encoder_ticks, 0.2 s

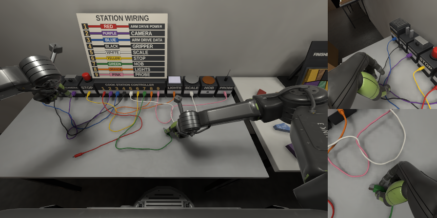R joints 80 30 -112 115 -132 65 -10, 411 -24 844, 7 66 -74, 45 -69 -57, 5, tips 15 33 124, 15 61 125, 6 43 74, -10 40 66, -21 39 60. L joints 102 70 -104 116 -127 97 -43, 476 415 1029, 35 -4 -94, -7 -100 2, 15, tips 14 -25 124, 15 -68 126, 6 -43 74, -10 -40 66, -21 -40 59. Torso joints 450. Base. Head 0 51. Camera 99 1 1412, 62 0 -78, 0 -100 0
2957,2386,775,3356,547,2784,1939,5,15,33,124,15,61,125,6,43,74,-10,40,66,-21,39,60,3207,2850,868,3368,604,3148,1558,15,14,-25,124,15,-68,126,6,-43,74,-10,-40,66,-21,-40,59,450,0,0,2048,2049,2633

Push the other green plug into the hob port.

2952,2385,772,3352,540,2782,1941,5,14,33,124,15,62,125,6,43,74,-10,41,66,-21,39,60,3207,2850,868,3368,604,3148,1558,16,14,-25,124,15,-68,126,6,-43,74,-10,-40,66,-21,-40,59,450,0,0,2048,2049,2633
